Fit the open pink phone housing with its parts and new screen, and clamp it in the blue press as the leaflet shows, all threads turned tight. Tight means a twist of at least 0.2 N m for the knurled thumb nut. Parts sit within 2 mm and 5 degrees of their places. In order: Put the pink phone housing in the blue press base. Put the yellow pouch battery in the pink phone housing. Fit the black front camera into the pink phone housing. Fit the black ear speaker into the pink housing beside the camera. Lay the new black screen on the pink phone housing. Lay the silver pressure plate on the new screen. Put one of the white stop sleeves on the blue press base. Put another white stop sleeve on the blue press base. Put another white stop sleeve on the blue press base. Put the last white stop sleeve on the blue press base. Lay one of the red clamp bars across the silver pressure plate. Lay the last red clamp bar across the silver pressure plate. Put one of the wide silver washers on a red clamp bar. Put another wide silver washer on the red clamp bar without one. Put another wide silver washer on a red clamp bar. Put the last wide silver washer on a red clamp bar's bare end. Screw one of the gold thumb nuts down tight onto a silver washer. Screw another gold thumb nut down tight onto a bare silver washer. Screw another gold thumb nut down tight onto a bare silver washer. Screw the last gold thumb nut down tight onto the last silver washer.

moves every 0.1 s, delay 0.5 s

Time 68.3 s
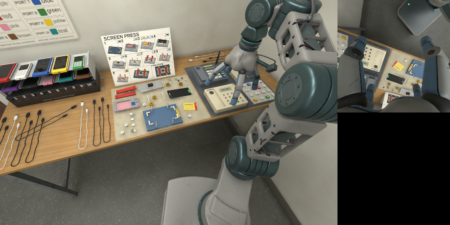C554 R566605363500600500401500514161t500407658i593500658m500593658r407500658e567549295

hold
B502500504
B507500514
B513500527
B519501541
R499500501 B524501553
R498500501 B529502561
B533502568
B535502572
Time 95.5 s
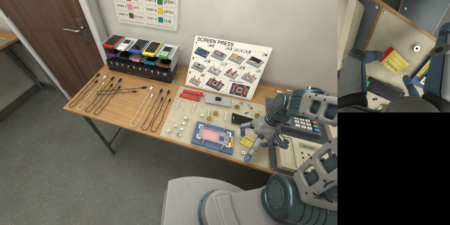C554 R604664331500600500418500557077t500452657i624500638m500548657r376500638e592551278

hold
hold
hold
Rt500504500m500495500
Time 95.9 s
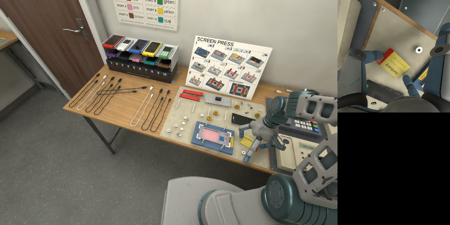C554 R604668331500600500418500557077t500452657i624500638m500548657r376500638e592552281

hold
Rt500504500m500495500
Rt500504500m500495500
Rt500504500m500495500
Rt500504500m500495500
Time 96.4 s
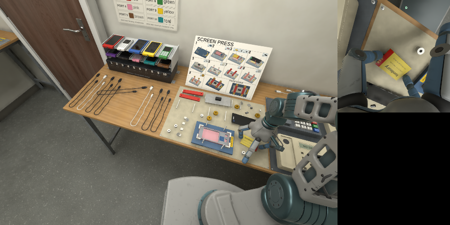C554 R604670331500600500418500557077t500452657i624500638m500548657r376500638e592552283

Rt500504500m500495500
R500501500t500504500m500495500
Rt500504500m500495500
Rt500501500m500498499
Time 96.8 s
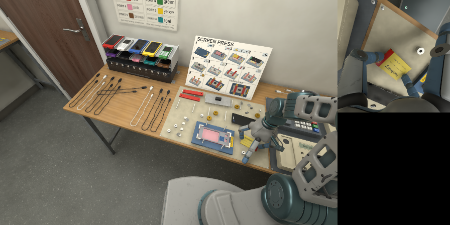C554 R604670331500600500418500557067t500456657i624500638m500542657r376500638e592552283

Rt500504499i498500501m500493498r503500502
Rt500507498i495500505m500487496r506500506
Rt500509497i493500506m500485495r507500506
Ri493500505r507500505
Ri493500505r507500505
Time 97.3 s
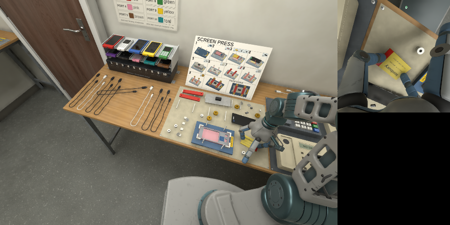C554 R604670331500600500418500557058t500461657i624500638m500538658r376500638e592552283

Ri493500505r507500505
Ri493500505r507500505
R500500500i493500505r507500505
R499495500500500499500i493500505r507500504
R497488501i493500504r507500504
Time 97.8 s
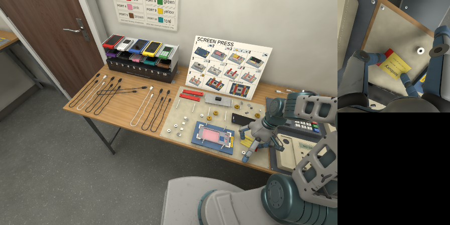C554 R604670331500600500418500557058t500461657i617500644m500538657r384500645e592552283

R492480501500498500500i493500504r508500504
R486476503500495500500r508500504
R475475505500491500500i495500502
R465477507500488500500
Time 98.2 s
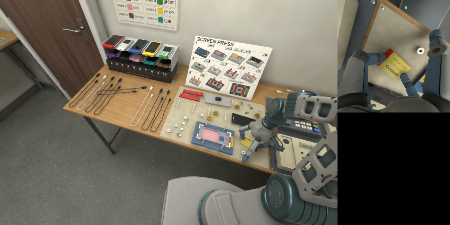C554 R604670331500600500418500557058t500461657i609500650m500538657r392500650e592552283

R454481508500486500500i496500502
R445486510499486500500
R438493512499489501500
R436500512500494501500
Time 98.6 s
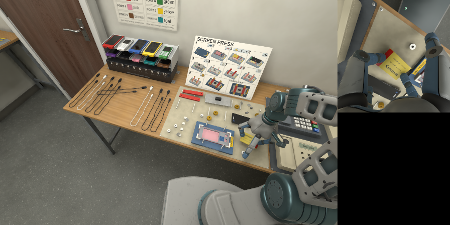C554 R600661332501600501415500553058t500461657i602500654m500538657r401500655e590551277

R444508510
R454513508
R470516506
R484516503
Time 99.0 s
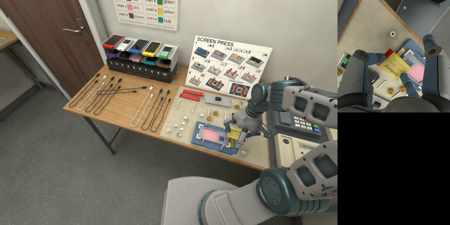C554 R580654336501600500407501536058t500461657i598500656m500538657r403500656e586549275

R495510501
R499503500
hold
hold
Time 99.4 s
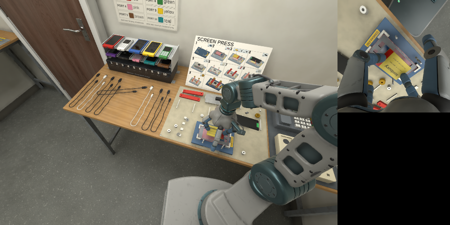C554 R558658340501600500406501533058t500461657i597500656m500538657r403500656e580550284

hold
R500504500499499502500e502504503
R500507499498499503500
R501507499498500503500
